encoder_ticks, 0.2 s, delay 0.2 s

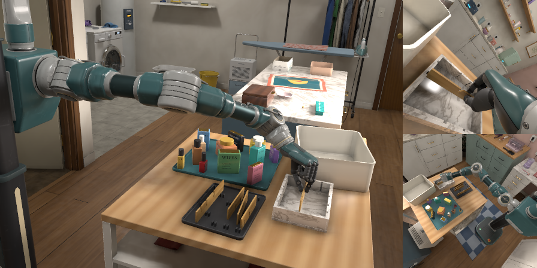R joints 54 98 -82 65 53 -62 78, 231 -833 71, -25 -14 -96, -6 -98 16, 0, tips 16 40 123, 18 54 125, 6 45 63, -10 43 55, -22 42 50. Torso joints 660. Base. Camera -800 -883 618, 87 32 -37, 36 -93 4
2668,3160,1115,2785,2652,1337,2938,0,16,40,123,18,54,125,6,45,63,-10,43,55,-22,42,50,660,0,0,2048

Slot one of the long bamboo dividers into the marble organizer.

2675,3171,1133,2794,2650,1321,2921,0,19,49,120,19,42,121,6,44,63,-10,43,56,-22,42,51,660,0,0,2048
